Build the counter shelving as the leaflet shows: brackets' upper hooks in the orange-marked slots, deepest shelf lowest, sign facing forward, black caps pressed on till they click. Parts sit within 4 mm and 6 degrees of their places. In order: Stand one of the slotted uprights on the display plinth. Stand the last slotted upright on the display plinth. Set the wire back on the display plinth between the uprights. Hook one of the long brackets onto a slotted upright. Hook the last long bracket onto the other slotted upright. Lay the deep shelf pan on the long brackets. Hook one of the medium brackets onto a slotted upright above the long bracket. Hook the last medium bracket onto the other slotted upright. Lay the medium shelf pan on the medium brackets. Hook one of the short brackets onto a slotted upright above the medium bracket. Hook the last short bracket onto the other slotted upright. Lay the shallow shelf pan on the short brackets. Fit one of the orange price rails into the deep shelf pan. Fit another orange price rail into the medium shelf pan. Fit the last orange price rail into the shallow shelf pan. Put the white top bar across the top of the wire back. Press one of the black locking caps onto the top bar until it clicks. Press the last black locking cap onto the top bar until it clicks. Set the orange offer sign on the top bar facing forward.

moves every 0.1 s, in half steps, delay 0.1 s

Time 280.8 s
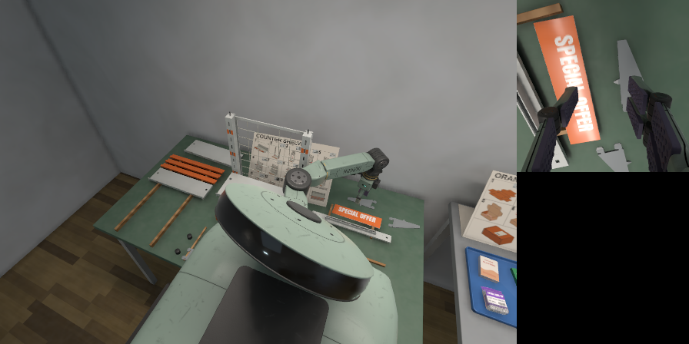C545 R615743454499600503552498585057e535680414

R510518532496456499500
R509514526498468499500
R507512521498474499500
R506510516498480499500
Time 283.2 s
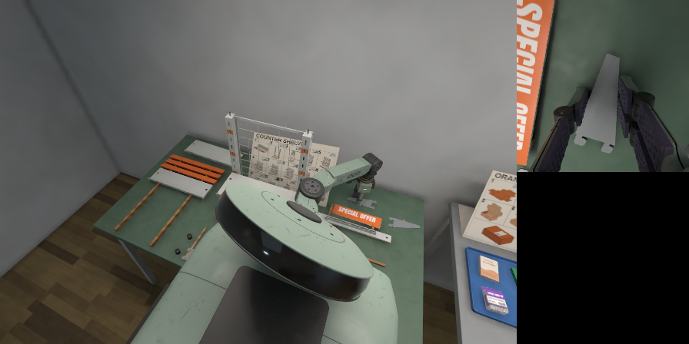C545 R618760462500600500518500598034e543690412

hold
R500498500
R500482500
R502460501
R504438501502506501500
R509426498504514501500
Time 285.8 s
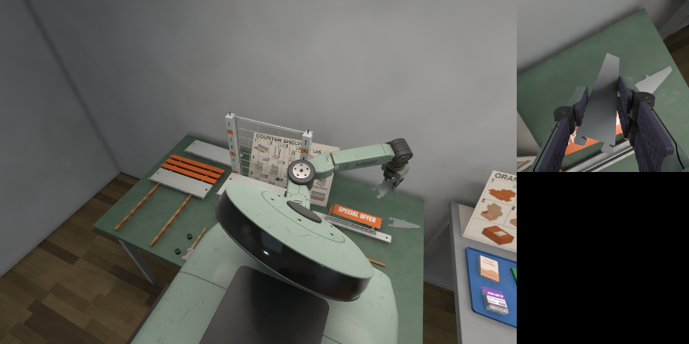C545 R638709445531592525551506414034e531665411

R478472467507572510500
R468474466505572512500
R458478463504572514500
R449480461502570515500
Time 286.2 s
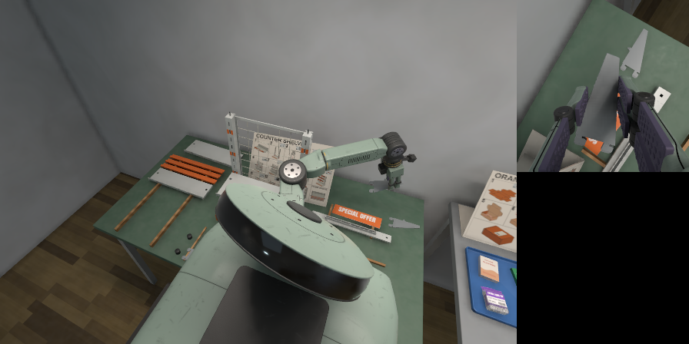C545 R632703438534593512501513401034e525665412

R437478459501572517500
R430472460502572515500
R425466462503572513500
R419458463506572510500
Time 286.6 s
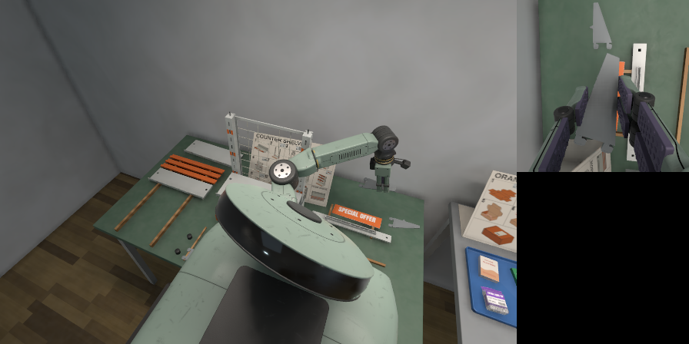C545 R618698430527596499450513414034e517665412

R412446465507572506500
R409436470507570504500
R405426477506566500500
R405418482505562495500e439472479
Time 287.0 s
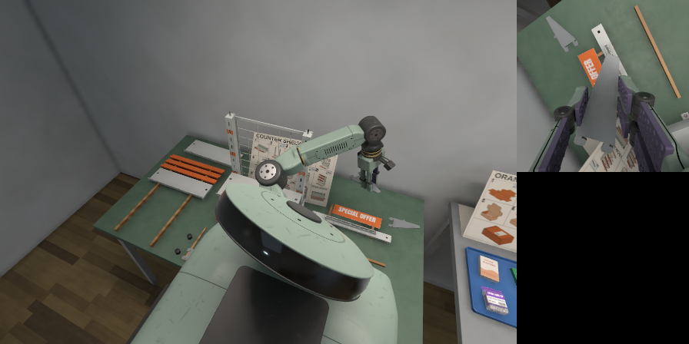C545 R599685423523597492415516450034e505663410

R406412486507556491500e438472476
R412410490505552489500e446478477
R414408495504548485500e446470470
R416406497505548483500e450470469
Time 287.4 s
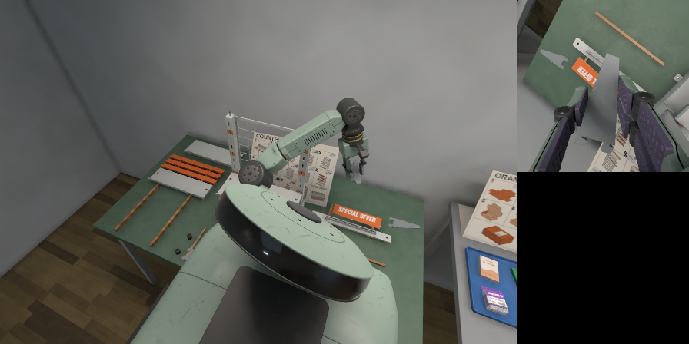C545 R580666421528595486404526487034e492658404

R423408493510552480500e457470469
R436420490514558479500e467480476
R458442488521562479500e474482480
R483468485524564480500e489500495
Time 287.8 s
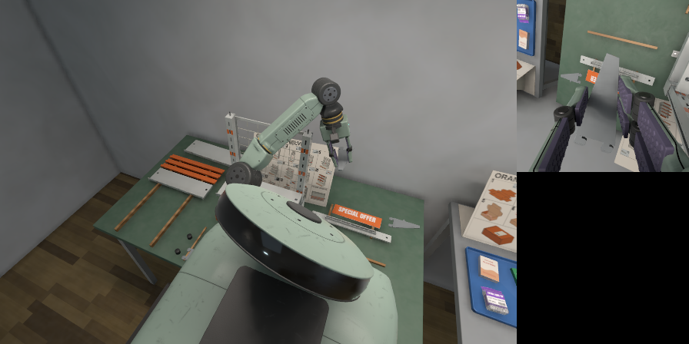C545 R567650419536592483413540528034e484653399

R516498480530564481500e503522511
R543526479532562482500e504524514
R569554478535560485500e506524514
R575566476535552487500
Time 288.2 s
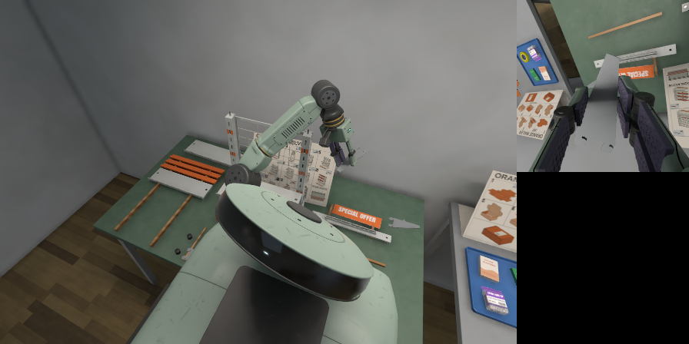C545 R574654415540591487441537572034e485657401

R555548482524534490500
hold
R500500500
hold
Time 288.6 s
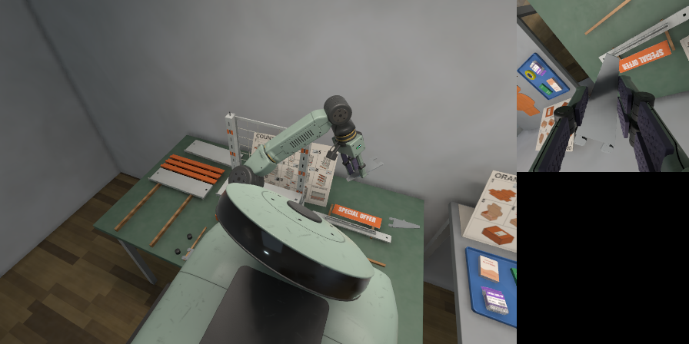C545 R581660413543590490454531583034e486662404

R500500500500500500500
hold
R507520490509510505500
R519560468525528513500
R501574452528526527500
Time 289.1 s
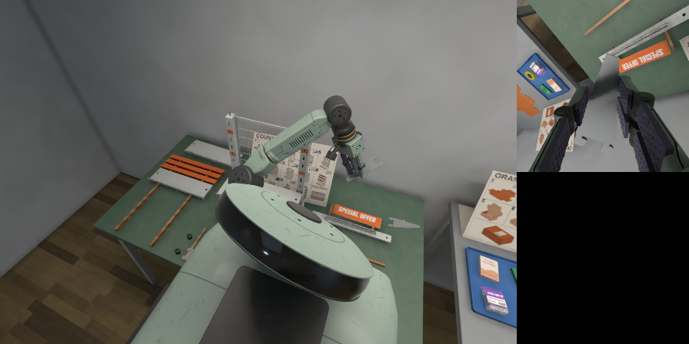C545 R582663411540591492458526587034e488663405

R451552453518506540500
R415522462506488545500e476448468
R414504472499482539500e476448466
R436498482496482530500
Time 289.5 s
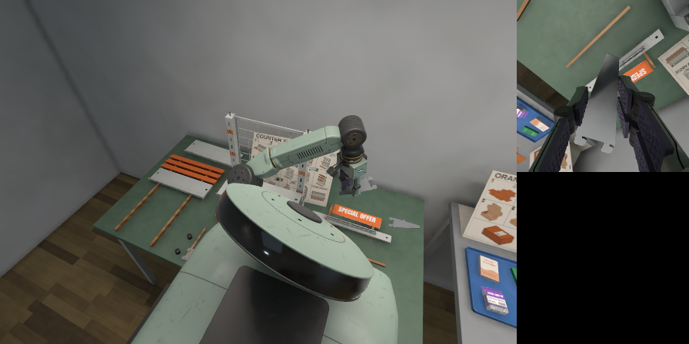C545 R572673402514599501457505590034e484655400

R451496488496484522500
R469496493496490513500
R486496498498496506500
hold
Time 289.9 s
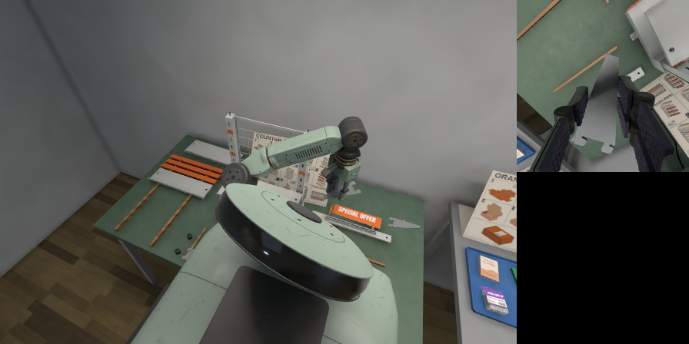C545 R563672400500600500448500586034e482652397

hold
hold
B503503500
B512510500
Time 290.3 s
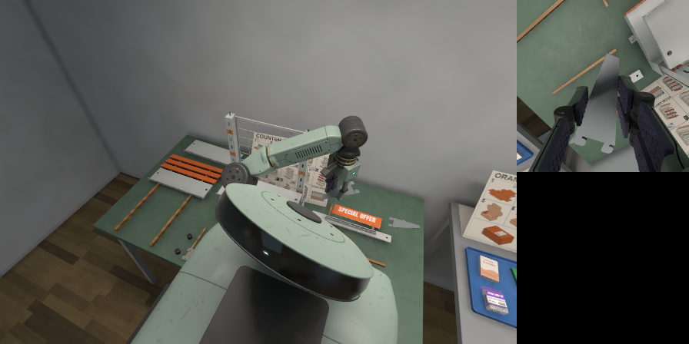C545 R562672400500600500448500586034e482651398

B523520500
B530526500
B530526500
B523520500
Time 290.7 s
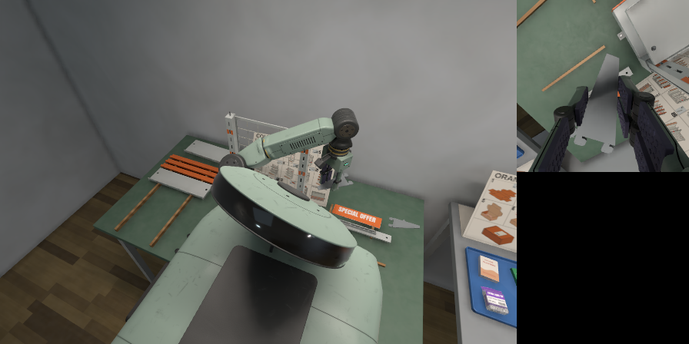C545 R558672415500600499448500586034e478652411

B512510500
hold
hold
hold
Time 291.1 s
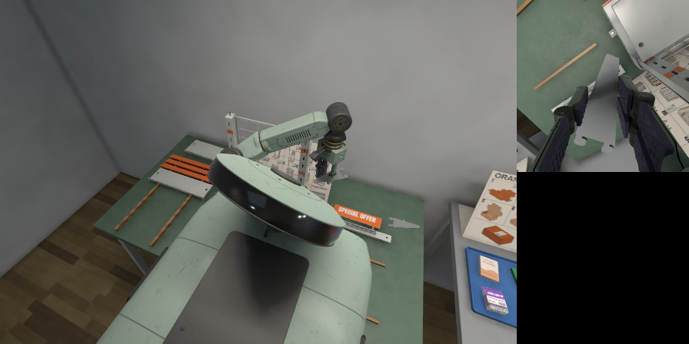C545 R558672418500600500448500586034e477651415

hold
hold
hold
R491488493492496498500
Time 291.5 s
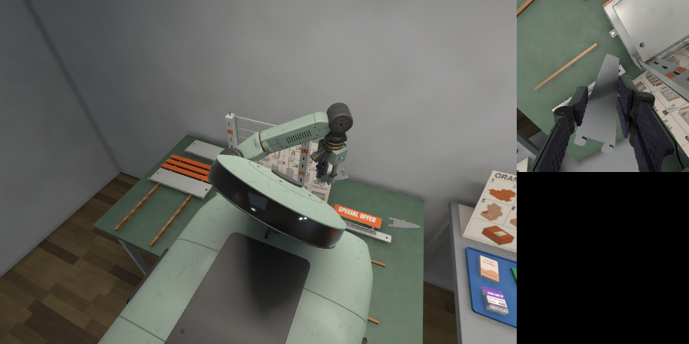C545 R557672418500600500448500586034e477651415

R482474489483494495500
R471460484471488492500e477502487
R463452477462484487500e464500480
R456450473453478483500e451512476
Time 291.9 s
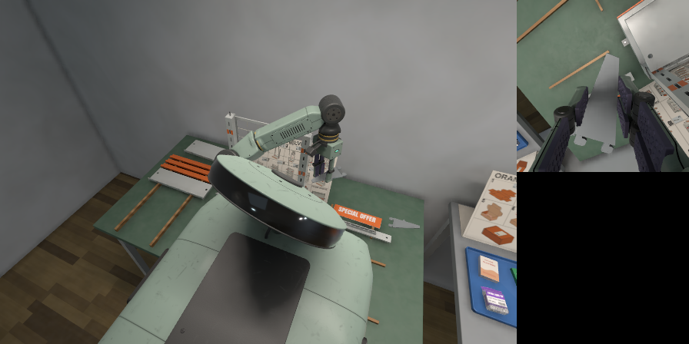C545 R552665414506598481442519579034e472652412

R450452471446474477500e440532477
R449470473446468470500e427558473
R454492479449464467500e414580465
R460524487455460462500e405604453
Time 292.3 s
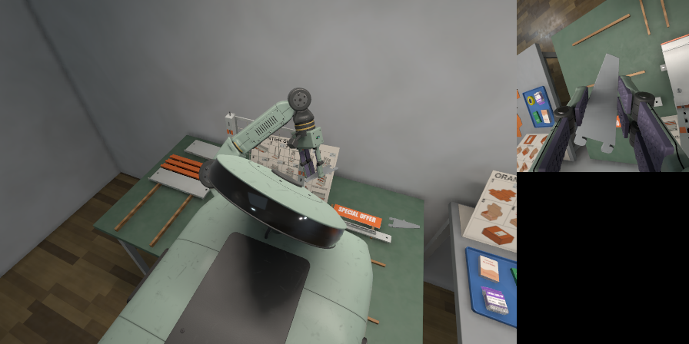C545 R542658409532582452435556552034e457662406

R466550497459456459500
R467572505460456458500
R465580513461458456500
R461588520459462455500e449678402
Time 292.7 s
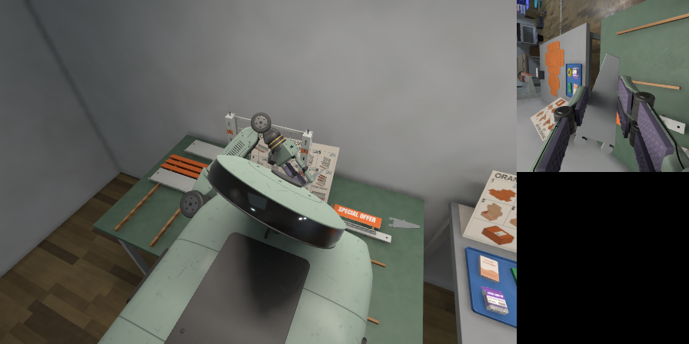C545 R535671410569551448447584512034e439694392

R461586522459468455500e476670400
R460582524460472458500e500660404
R466572526465478463500e517634418
R477556529472486473500
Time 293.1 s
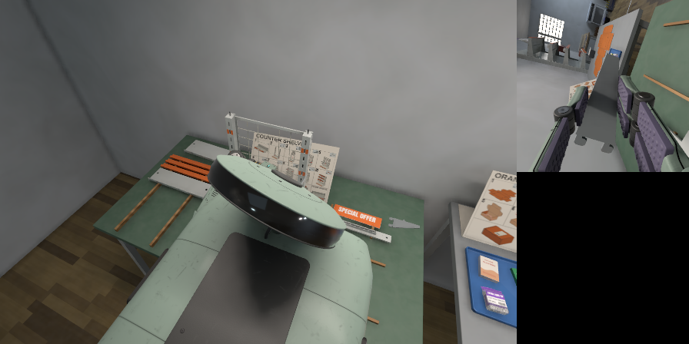C545 R527688415589511456477594476034e438728372

R492538535482490482500
R504520538492494492500
R511506534
R511500522
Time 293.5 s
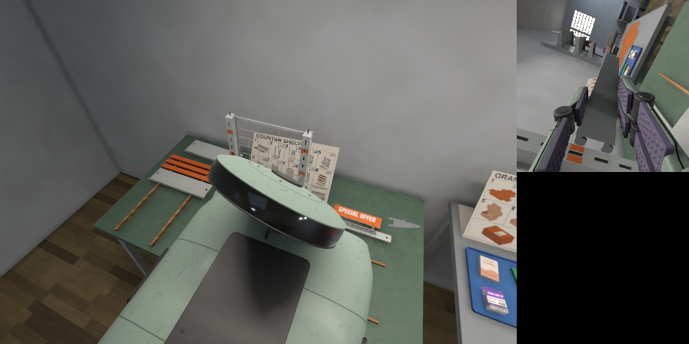C545 R527693422591500459486594468034e442734372

R504500507500500500500
hold
hold
R501498502498500501500
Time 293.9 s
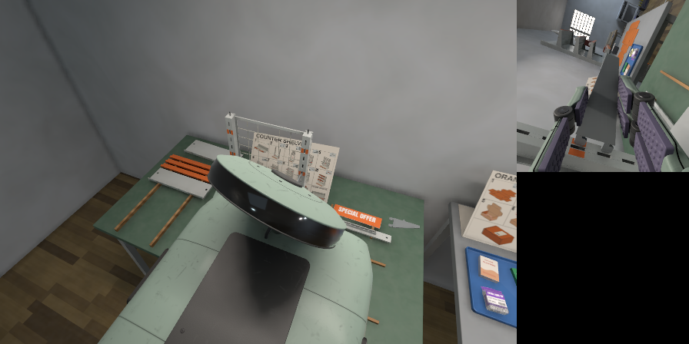C545 R527693423591500459486594468034e442734373

R503498505496500501500
R504500509
R505500512
R506500514
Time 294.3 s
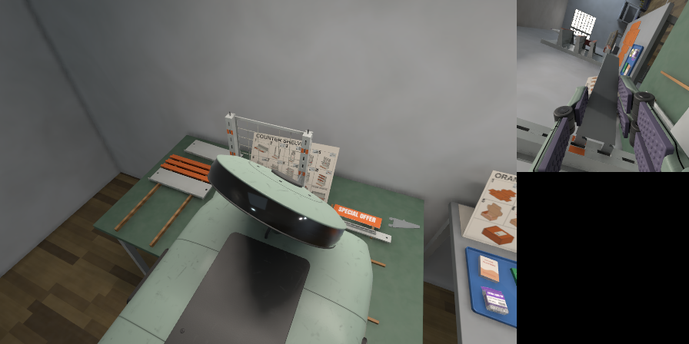C545 R528693425591499459486593466034e442734374

R507500512
R504500509
Re496492501
hold
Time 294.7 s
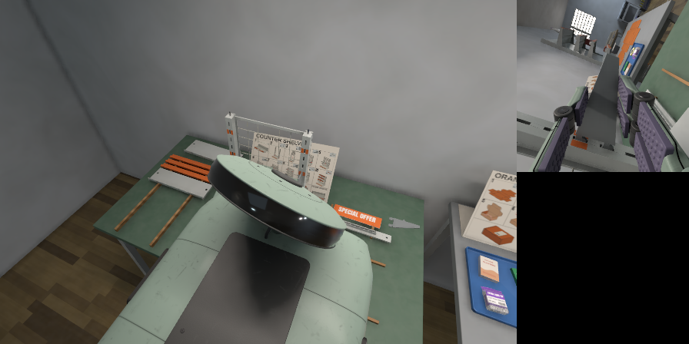C545 R529693427591499459486593466034e442733376

hold
R506500510
R509500521
R508502517
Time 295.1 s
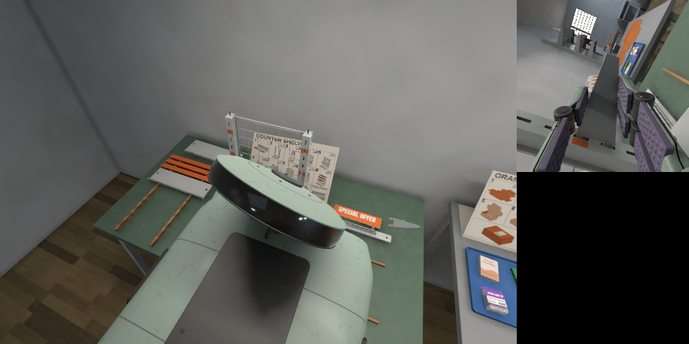C545 R530693429591499459485593466034e443732378

R502504507
R501508502
R501514502
R500514500
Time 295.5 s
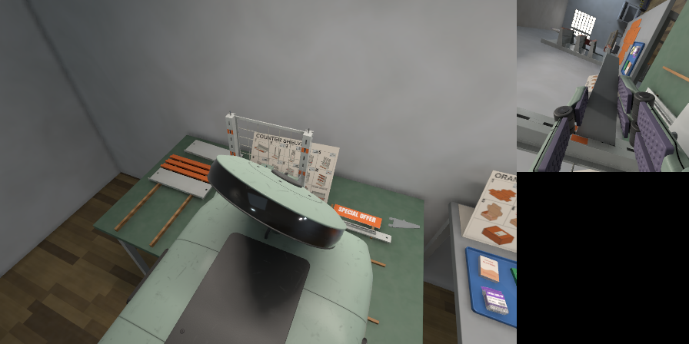C545 R530695429591499459486593466034e443733378

R500512500500498500500
R500506500
hold
R500502500
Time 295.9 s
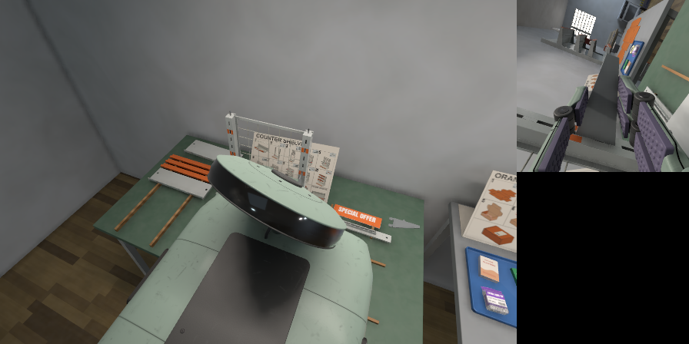C545 R530696429591499459486593467034e444734377

R500502500500500500500
hold
R499500498
R497498495499500502511
hold
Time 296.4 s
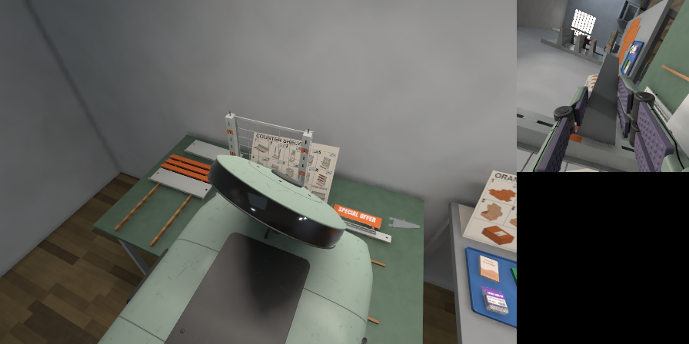C545 R530696429591499459486593467034e444734377

hold
R501500498
R496500499
R477500506
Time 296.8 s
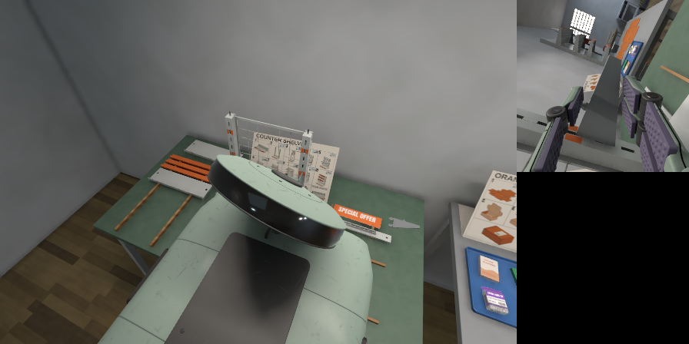C545 R529696428591500459485593467045e443734377

R459500513e493490496
R456500517e492488498
R463500514e494490500
R479502509e498494501
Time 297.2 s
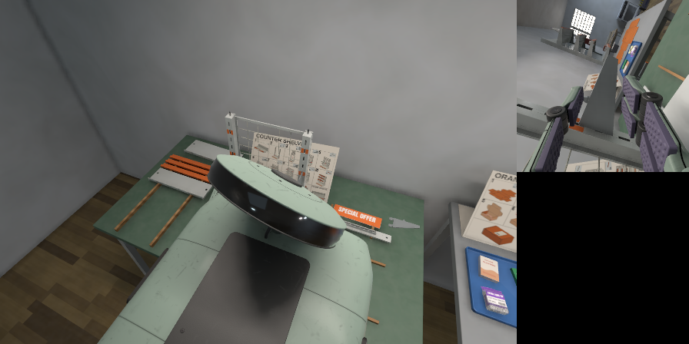C545 R522696431591499459486593467045e442732376

R493500504
hold
R500500500
R499500496500500500512
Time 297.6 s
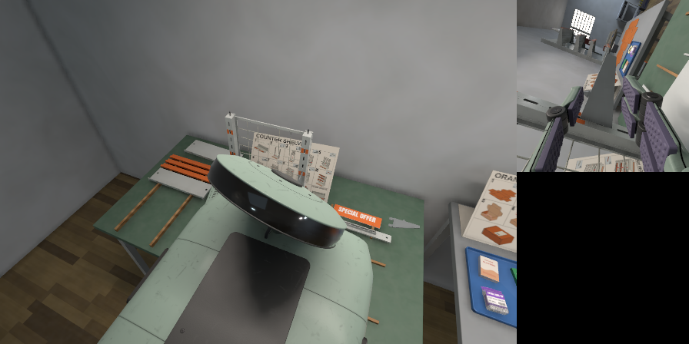C545 R520696432591500459486593467045e442731376

R493500481
R485500465
R475500443e488516447
R468500429e487518434
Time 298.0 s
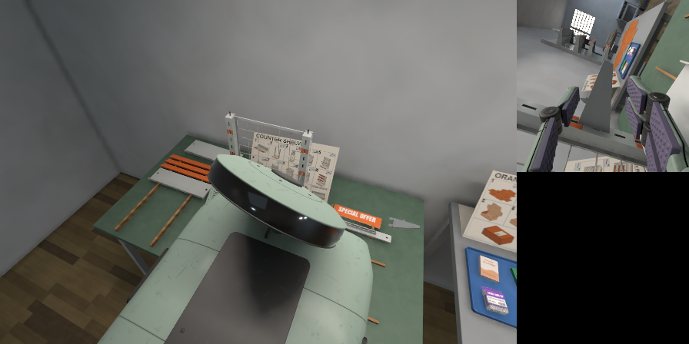C545 R518696427591500459486593467057e441734370

R467500426e490520431
R469500433e495518438
R477500450e498512456
R484500467e500508471
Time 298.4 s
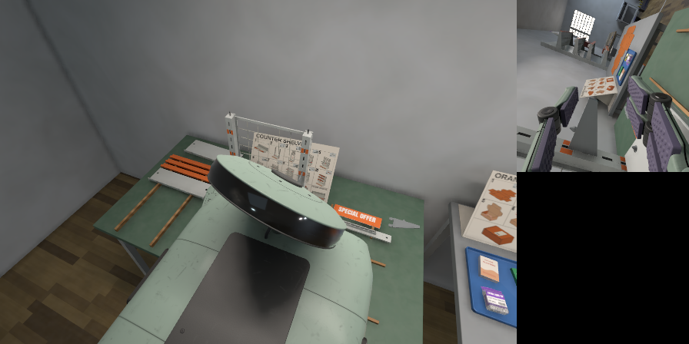C545 R511696412592499460486593467057e439738357

R492500483e500502485
hold
R498500499
hold
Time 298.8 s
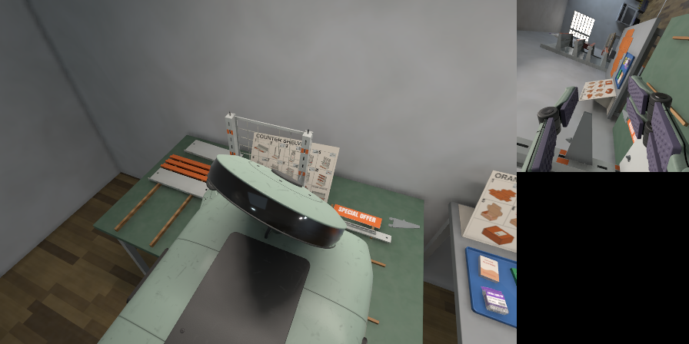C545 R510696409591500459486593467057e439738355

B499499500
B497495500
B493487500
B488477500
B483469500
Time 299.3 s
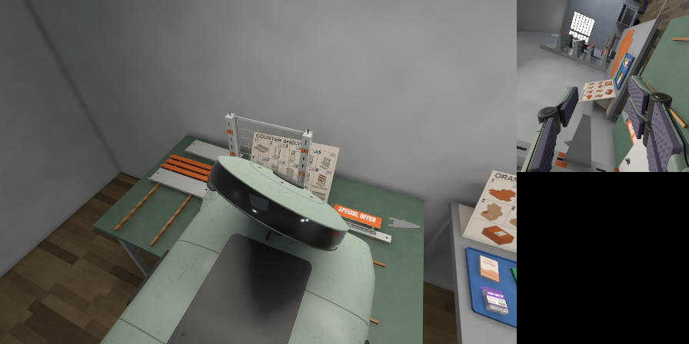C545 R512696406591499459486593467057e443738350

B481465500
B480464500
B482467500
B485472500
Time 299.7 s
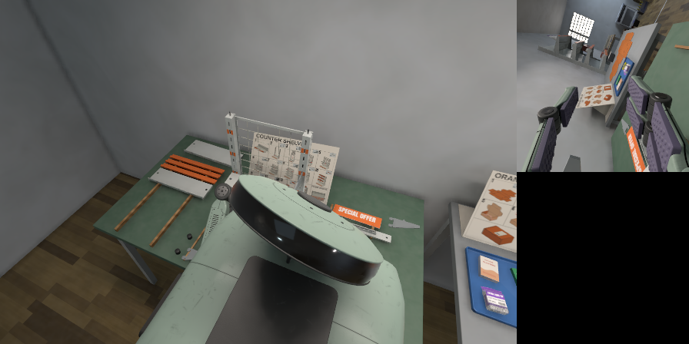C545 R522696392591500459486593467057e453738337

B489480501
B494490501
hold
hold
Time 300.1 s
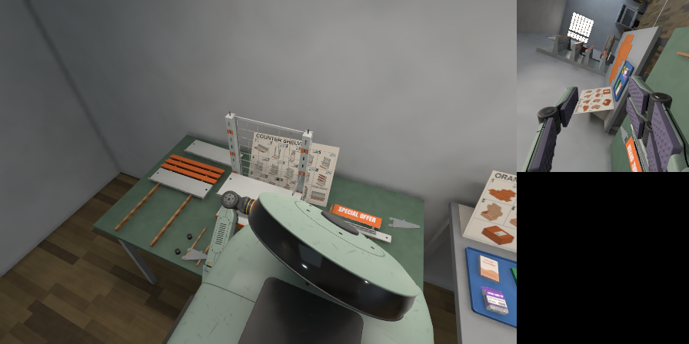C545 R527696385591500459486593467057e456738332

hold
hold
hold
hold
R519504499497498510500
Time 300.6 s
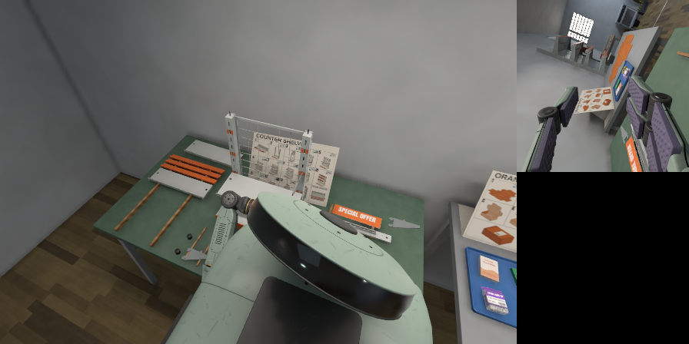C545 R526696386591500459486593467057e456738332

R540506499493496519500
R563512497488494528500
R580516498485492537500e473446515
R601520497483488547500e465418530
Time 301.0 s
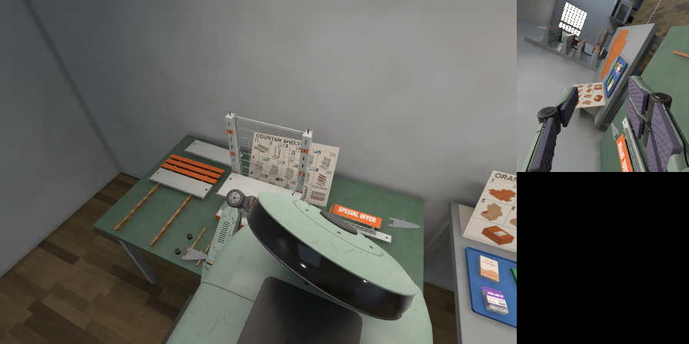C545 R536698386592511462473588461057e453731334

R613524498481486553500e466396548
R620528503480484555500e474382570
R621530505480482555500e492364593
R622532509481478553500e513354608
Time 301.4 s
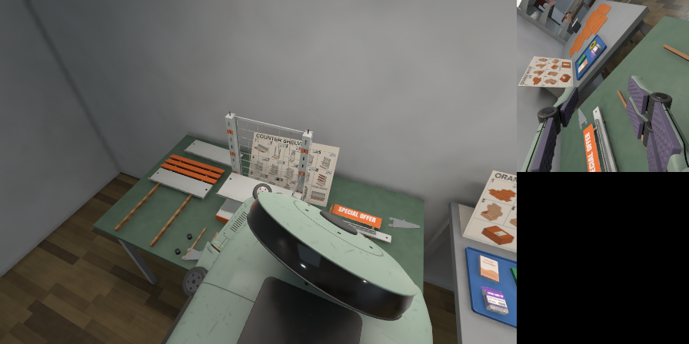C545 R560703386585540466448566446057e448707349

R623534514483476551500e541344620
R617534519486476548500e568340619
R616536522488476544500e595342614
R616540531490472543500
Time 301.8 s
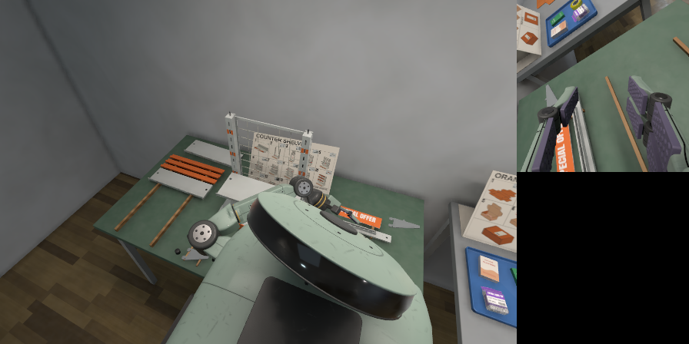C545 R585710389570566472437537431057e462674374

R614542538493470540500e637384597
R610544544497470539500e642442594
R610544545498470535500e645488591
R609546547501470534500e648508581
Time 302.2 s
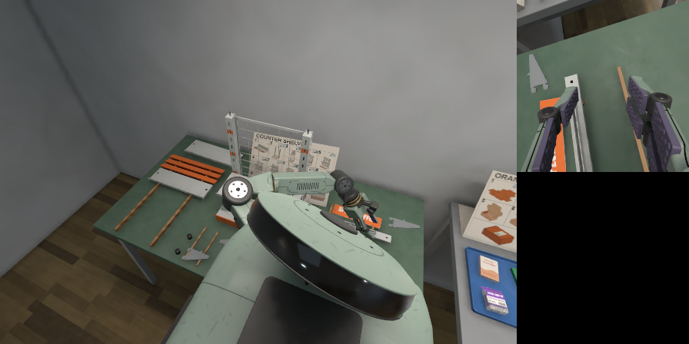C545 R608720396553583480444515418057e491660395

R611546550501470534500e657496563
R610548552501470532500e663508550
R608548553503470532500e661512533
R606550553504470530500e665514518
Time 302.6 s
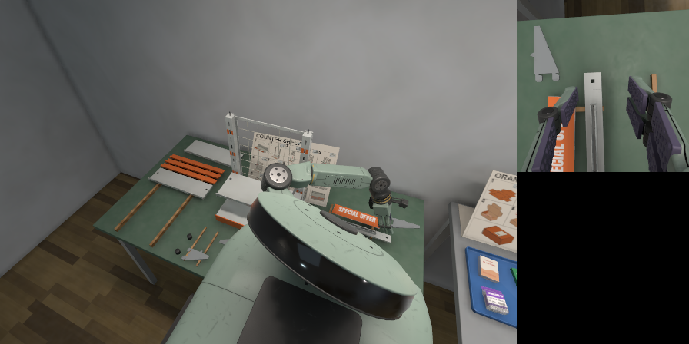C545 R630729406535593488460503409057e524663406

R608550553506470531500
R603550554506470529500
R601548553506472529500
R588542548506476524500
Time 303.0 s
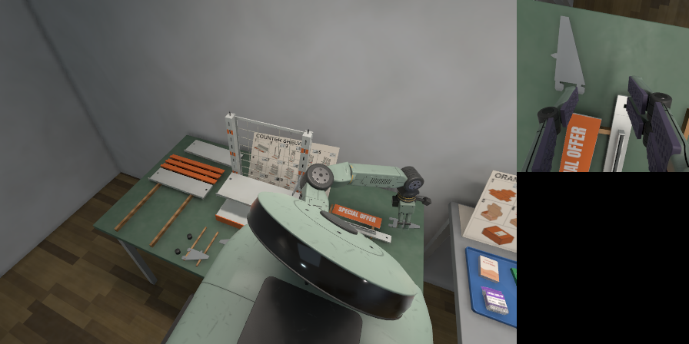C545 R652740417515599496479499402057e559668403

R575536538505480520500
R558528531504482516500
R545522523505486512500
R525514513
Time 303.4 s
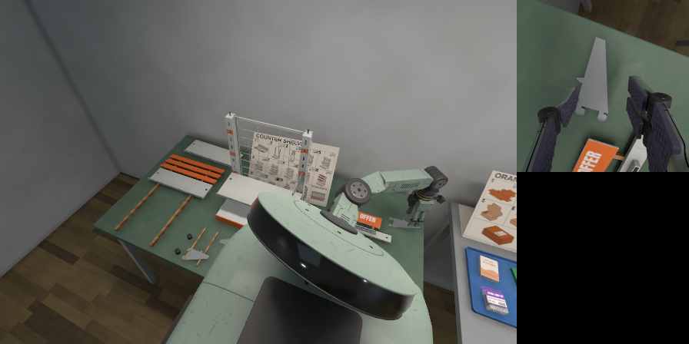C545 R666746425502600498493498400057e583677393

hold
hold
hold
R502500501
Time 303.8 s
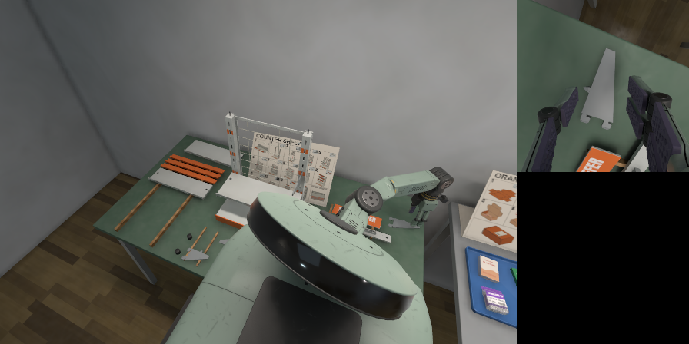C545 R668748426500600500495500400057e585678392

hold
R500510500
R500530500499498502500
R500544500
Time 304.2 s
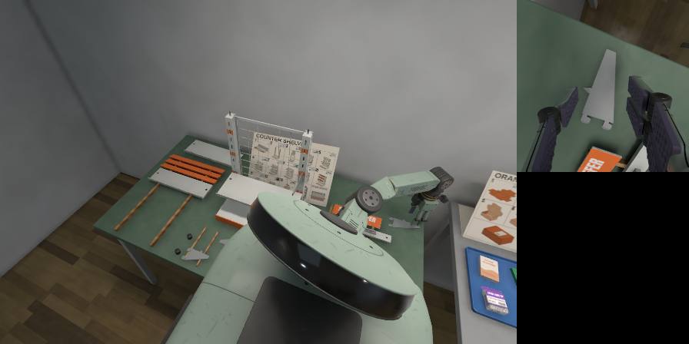C545 R669749426500600500495500400057e586680392

R501548498
R500540500
R500530500
R500520500
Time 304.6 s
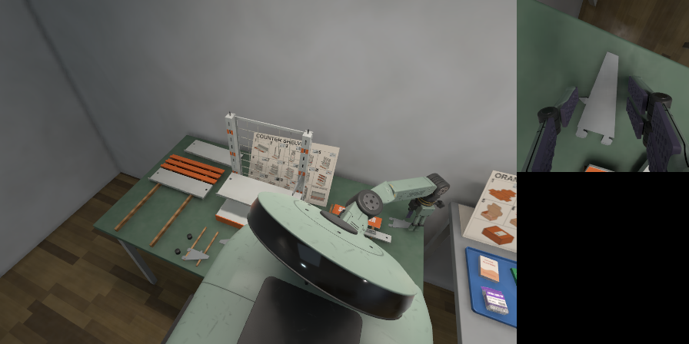C545 R669758426499600500496500400057e587684392

hold
R500502500500500500465
hold
hold
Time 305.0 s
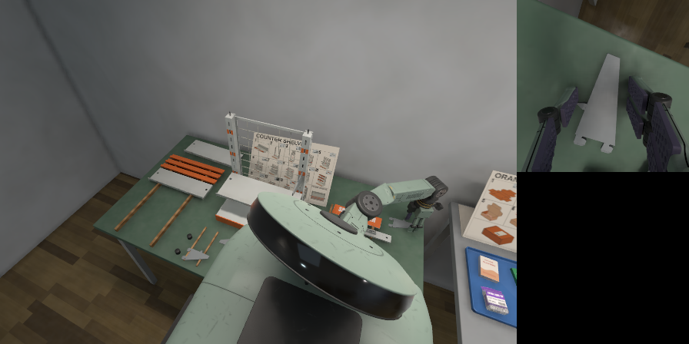C545 R669760426499600500496500400055e587685392

hold
hold
hold
hold
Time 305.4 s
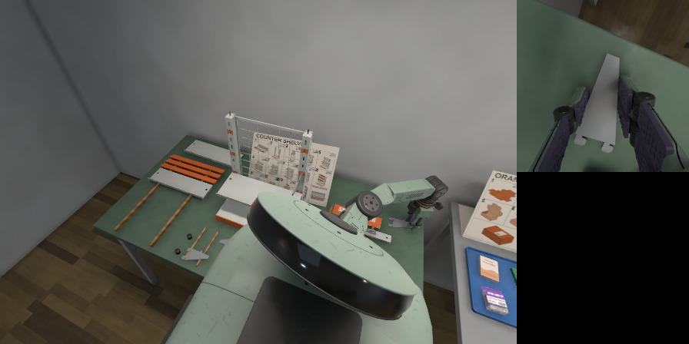C545 R669760426499600500496500400034e587685392

hold
hold
hold
R500492500
R500474500
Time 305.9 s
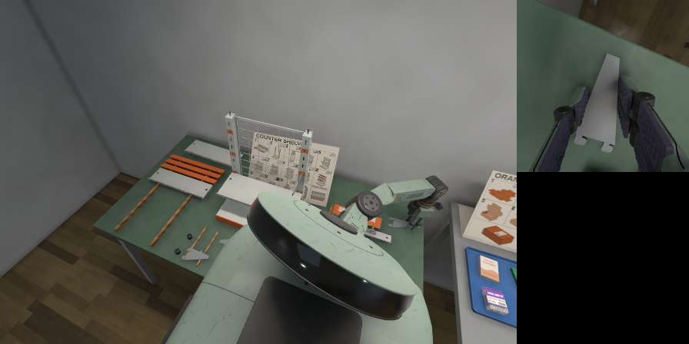C545 R669759426499600500496500400034e586685392

R497448503
R490424506
R468414516496498499500
R438414528490498497500
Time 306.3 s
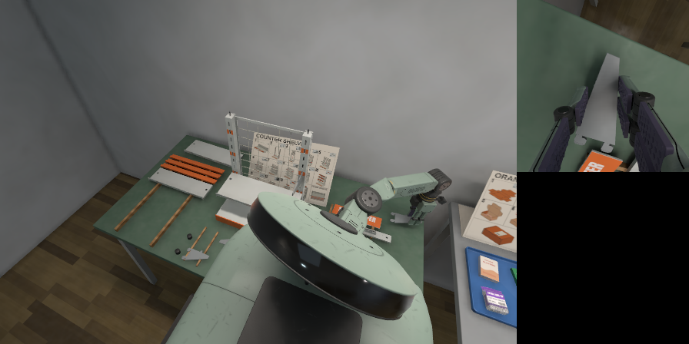C545 R666745427500600499496499400034e583677394

R416418539488498497500
R406416538488498499500
R410414531488498499500
R410410525488498499500
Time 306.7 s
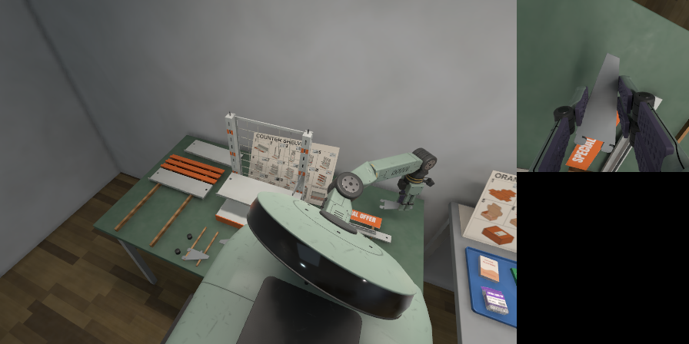C545 R648728435502600492497492400034e565667401

R413408513490498499500
R417404499492500500500
R425402477
R441404450e431452493
